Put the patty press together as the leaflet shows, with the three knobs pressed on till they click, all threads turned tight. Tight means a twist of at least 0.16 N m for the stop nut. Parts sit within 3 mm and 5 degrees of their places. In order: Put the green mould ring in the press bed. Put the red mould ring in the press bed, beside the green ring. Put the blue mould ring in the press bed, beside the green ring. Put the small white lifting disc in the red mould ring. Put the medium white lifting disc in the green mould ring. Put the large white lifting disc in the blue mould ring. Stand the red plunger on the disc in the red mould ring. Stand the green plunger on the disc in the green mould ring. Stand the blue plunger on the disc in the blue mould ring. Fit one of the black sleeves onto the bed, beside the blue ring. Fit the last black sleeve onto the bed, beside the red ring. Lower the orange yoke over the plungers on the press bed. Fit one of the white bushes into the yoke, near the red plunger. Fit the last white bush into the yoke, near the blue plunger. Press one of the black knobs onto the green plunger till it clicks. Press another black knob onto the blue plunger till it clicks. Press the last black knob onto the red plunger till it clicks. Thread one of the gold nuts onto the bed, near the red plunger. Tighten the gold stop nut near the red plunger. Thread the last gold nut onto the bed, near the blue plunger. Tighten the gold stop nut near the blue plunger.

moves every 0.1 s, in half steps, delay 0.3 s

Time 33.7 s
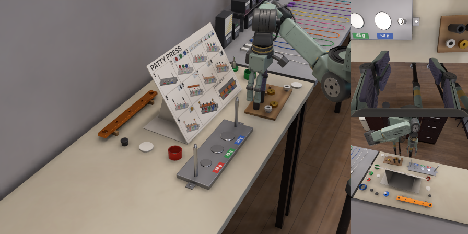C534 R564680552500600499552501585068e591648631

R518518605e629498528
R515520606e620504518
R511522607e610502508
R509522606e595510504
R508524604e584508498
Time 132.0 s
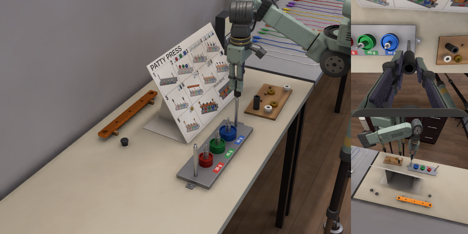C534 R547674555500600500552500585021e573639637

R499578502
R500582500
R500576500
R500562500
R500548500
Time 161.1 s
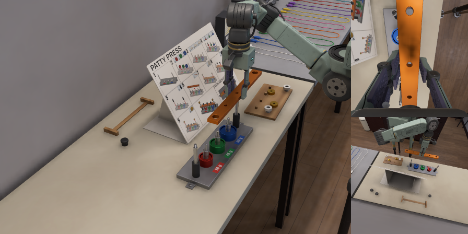C534 R543668532500600500585500447033e576638609

hold
hold
hold
hold
hold
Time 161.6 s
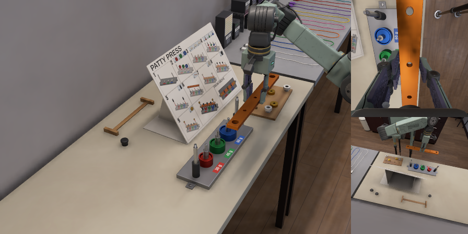C534 R555668524500600500585500448033e586638603

hold
R485488501
R466480504
R438492506
R414508508
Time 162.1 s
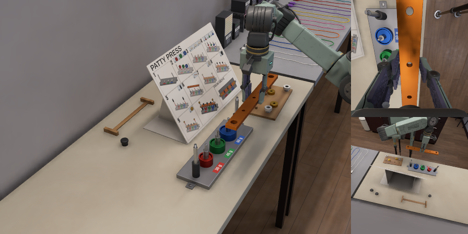C534 R555668525500600500585500448033e586638603

R400522511
R397530512
R403536512
R415538508
R445540505
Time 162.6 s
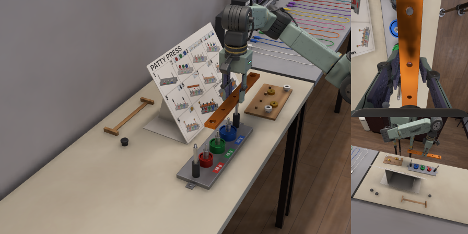C534 R537668526501600500585499448033e581640598

R473536503
R493520502
hold
hold
hold
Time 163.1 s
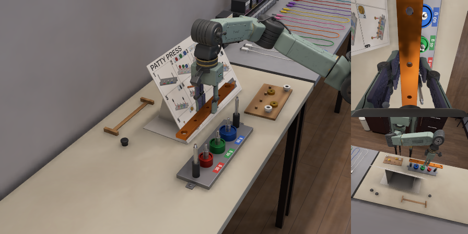C534 R519679528501600500585500447033e575646593

hold
R511498494
R520500486
R523500485
R520500488
R519500490
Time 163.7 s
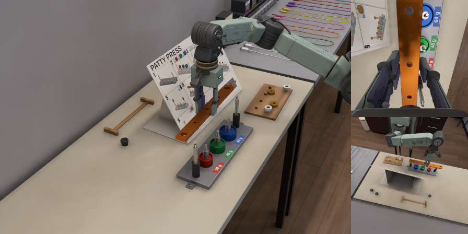C534 R519679528500600500585500447033e575647594

R519500490
R517502489
R514506490
R510516495
R504526500
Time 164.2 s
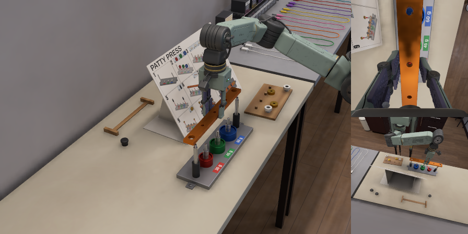C534 R525680525500600500585500448033e576646594

R500542500
R500552500
R500546500
R500534500
R500526500
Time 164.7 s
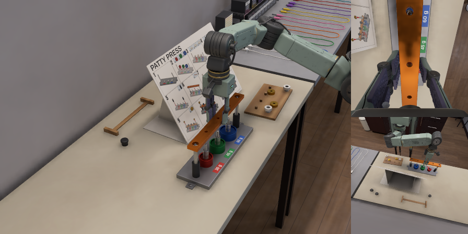C534 R527685523500600500585500447033e576649596

R500524500
R500524500
R502522501
R502512501
hold
